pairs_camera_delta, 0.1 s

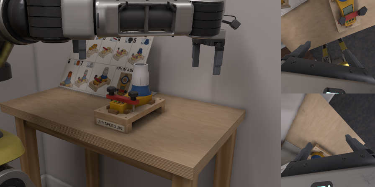R 206 -85 911, -1 95 30, 35 28 -89, 110. L -192 -130 895, -2 95 30, 35 29 -89, 110. Base. Camera 369, 1 -95 -30

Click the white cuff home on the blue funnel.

done
